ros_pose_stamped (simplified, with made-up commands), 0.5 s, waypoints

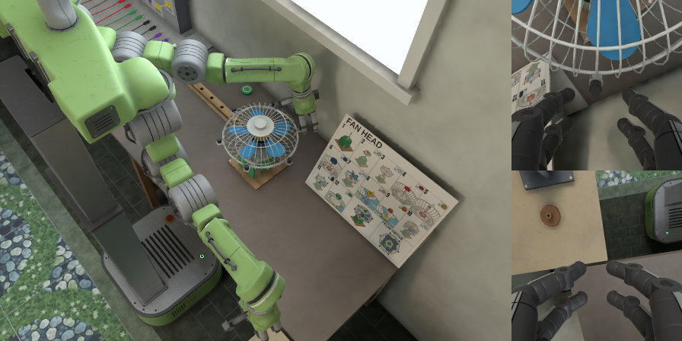R 16 -662 268, 0 0 -100, 13 99 0, 20, tips 19 -18 146, 18 18 147, -18 19 147, -18 -18 147. L 568 -271 203, 18 -10 -98, 50 87 1, 52, tips 19 36 154, 18 -32 153, -18 -35 153, -18 33 153. Base. Camera -165 -854 1350, 35 40 -84, 75 -66 0
right_pose: {position: {x: 0.0158, y: -0.6618, z: 0.2684}, orientation: {x: -0.067, y: -0.998, z: 0.002, w: 0.001}}
right_gripper: {position: 0.0202}
right_thumb: {thumb_x: 0.0187, thumb_y: -0.0181, thumb_z: 0.1462}
right_index: {index_x: 0.0184, index_y: 0.0181, index_z: 0.1467}
right_middle: {middle_x: -0.0184, middle_y: 0.0187, middle_z: 0.1466}
right_ring: {ring_x: -0.0184, ring_y: -0.0185, ring_z: 0.1466}
left_pose: {position: {x: 0.5676, y: -0.2714, z: 0.2035}, orientation: {x: 0.257, y: 0.961, z: -0.024, w: 0.099}}
left_gripper: {position: 0.0517}
left_thumb: {thumb_x: 0.0187, thumb_y: 0.0356, thumb_z: 0.1540}
left_index: {index_x: 0.0184, index_y: -0.0321, index_z: 0.1532}
left_middle: {middle_x: -0.0184, middle_y: -0.0354, middle_z: 0.1533}
left_ring: {ring_x: -0.0184, ring_y: 0.0327, ring_z: 0.1532}
base: {forward: 0.0000, left: 0.0000, turn_left: 0.000}

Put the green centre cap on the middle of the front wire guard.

right_pose: {position: {x: 0.0157, y: -0.6616, z: 0.2684}, orientation: {x: -0.067, y: -0.998, z: 0.002, w: 0.000}}
right_gripper: {position: 0.0205}
right_thumb: {thumb_x: 0.0187, thumb_y: -0.0176, thumb_z: 0.1462}
right_index: {index_x: 0.0184, index_y: 0.0184, index_z: 0.1468}
right_middle: {middle_x: -0.0184, middle_y: 0.0179, middle_z: 0.1459}
right_ring: {ring_x: -0.0184, ring_y: -0.0182, ring_z: 0.1458}
left_pose: {position: {x: 0.5675, y: -0.2714, z: 0.2034}, orientation: {x: 0.257, y: 0.961, z: -0.023, w: 0.099}}
left_gripper: {position: 0.1255}
left_thumb: {thumb_x: 0.0188, thumb_y: 0.0754, thumb_z: 0.1462}
left_index: {index_x: 0.0184, index_y: -0.0746, index_z: 0.1464}
left_middle: {middle_x: -0.0184, middle_y: -0.0749, middle_z: 0.1463}
left_ring: {ring_x: -0.0184, ring_y: 0.0751, ring_z: 0.1470}
base: {forward: -0.0001, left: -0.0001, turn_left: 0.000}
